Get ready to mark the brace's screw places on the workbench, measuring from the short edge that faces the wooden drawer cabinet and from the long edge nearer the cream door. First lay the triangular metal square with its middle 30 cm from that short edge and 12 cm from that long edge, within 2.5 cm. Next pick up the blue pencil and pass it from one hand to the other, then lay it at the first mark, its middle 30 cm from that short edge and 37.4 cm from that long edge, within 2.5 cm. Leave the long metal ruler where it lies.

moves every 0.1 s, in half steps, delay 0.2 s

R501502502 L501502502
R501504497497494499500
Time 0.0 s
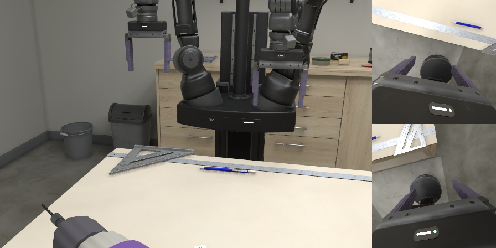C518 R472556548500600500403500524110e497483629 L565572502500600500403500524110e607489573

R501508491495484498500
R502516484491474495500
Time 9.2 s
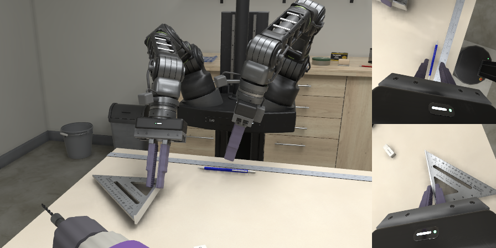C518 R485601437490587451403502524011e484536555 L529597472474597505518500598034e590516539

R499514503
R501510502500500500514
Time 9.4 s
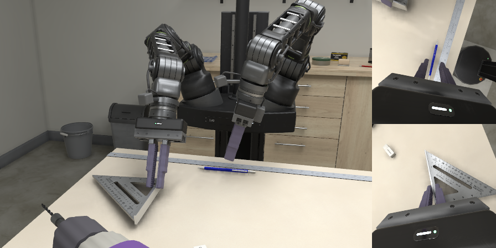C518 R485602437490587451403502524011e484536555 L529597472474597505518500598034e590516539

hold
hold
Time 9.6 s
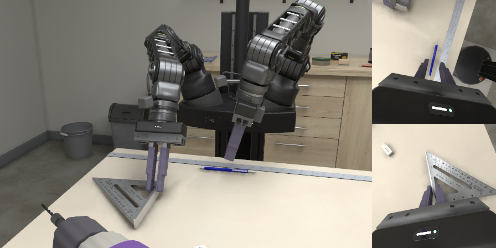C518 R484603437490587451403502524011e484536555 L529597472474597505518500598034e590516539

hold
hold
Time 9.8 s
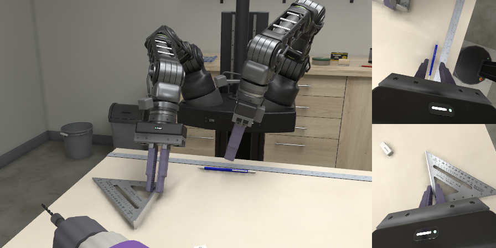C518 R484604437490587451403502524011e484537555 L529597472474597505518500598034e590516539

hold
hold
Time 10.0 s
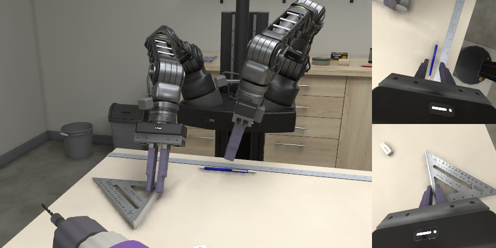C518 R484604437490587451403502524015e484537555 L529597472474597505518500598034e590516539

hold
hold
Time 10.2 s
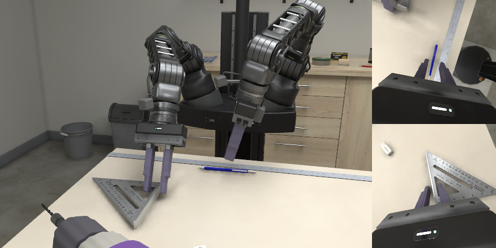C518 R485604437490587451403502524025e484537555 L529597472474597505518500598034e590516539

hold
R500492504 L499508503500500500481
R500484504 L496514502
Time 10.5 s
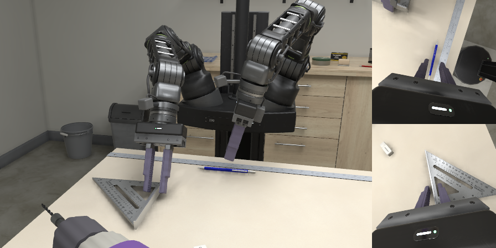C518 R484604437490587451403502524025e484537555 L529597472474597505518500598034e590516539

R502482504 L494524502
R502486504 L494530502498500501500
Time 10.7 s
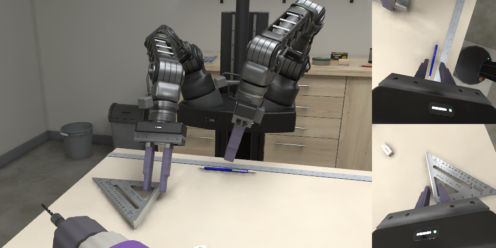C518 R484603437490587451403502524025e484536555 L529598472474597505518500598034e590516539

R502484506 L497530503
R507480510498500501503 L501524502
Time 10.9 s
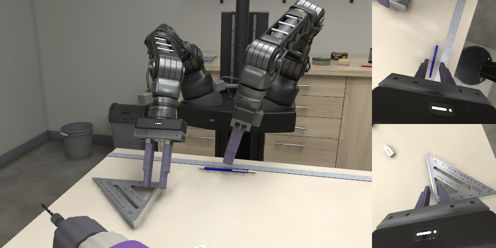C518 R484601437490587451403502524025e484536555 L528600472474597505519500598029e590517539

R511474515498492501500 L501520502
R514470518497480499500 L501516502
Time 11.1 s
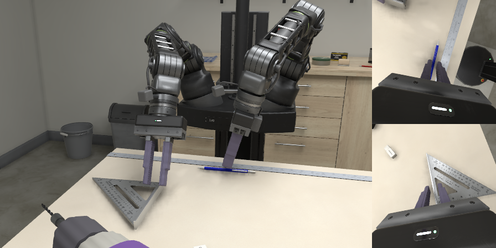C518 R485599438490587451403502524025e484535555 L528603472474597505519500598015e590518538

R516470522497472497500 L501510502
R517474525495466498500 L501506502500500500485
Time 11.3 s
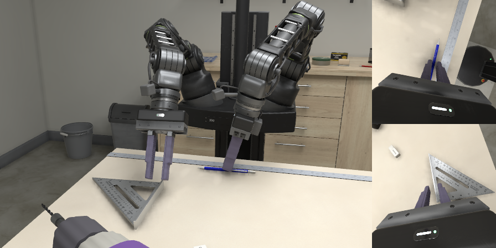C518 R486596439492586450402502519025e483532557 L528605471474596505519500598015e590519538

R522476526494464496500
R522478527494464496500e454488526
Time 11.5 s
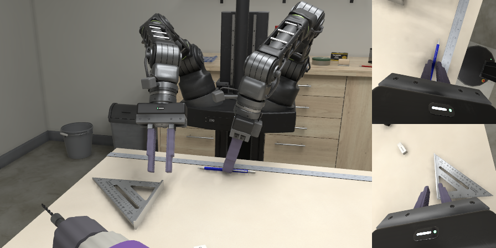C518 R488593441499585448400504508028e479528560 L528606471474597505519500598015e590519537

R523482529495464498500
R524484531495464498500
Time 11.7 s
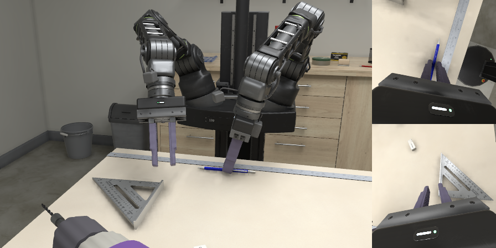C518 R490590444507584446400505494028e474525563 L528606471474596505519500598015e590519537

R525488533494464496500
R526492535494464496500
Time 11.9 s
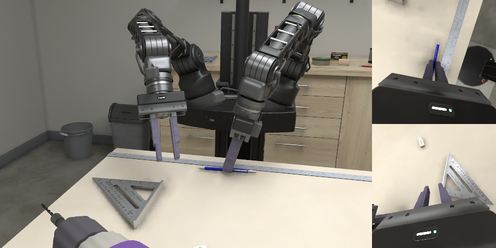C518 R493588447515583446402505480028e469524566 L528606471474596505519500598009e590519537

R526496537497462497500
R528498536497462497500
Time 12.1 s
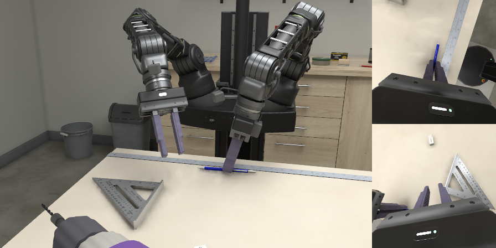C518 R495586450524581447406506467028e465524569 L528606471474596505519500598008e590519537

R526500537494464496500
R526500537494464496500
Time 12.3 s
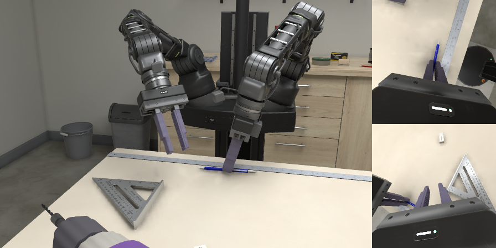C518 R498586454532580449412506454028e462525571 L528606471474596505519500598008e590519537

R526500537495464498500
R526500537495464498500
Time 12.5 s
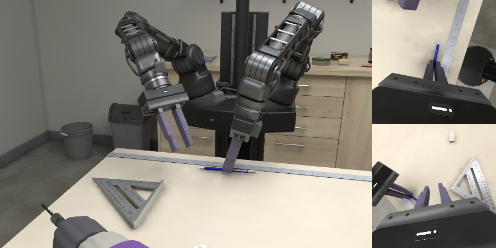C518 R501586458539578452419505442028e458526573 L528606471474596505519500598008e590519537

R525500537494464496500
R525500539496464495500
